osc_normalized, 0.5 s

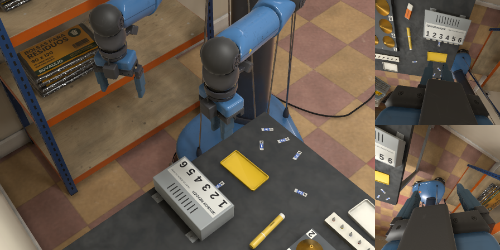R 523 -232 225, 0 0 -100, 0 -100 0, 94. L 634 63 269, 0 0 -100, -59 -81 0, 24. Camera 1321 238 1137, -60 -23 -77, -28 96 -7

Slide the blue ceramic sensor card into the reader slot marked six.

[-0.004, -0.002, -0.190, 0.000, 0.000, 0.000, -1.00, 0.002, -0.001, -0.194, 0.000, 0.000, 0.000, 0.49]
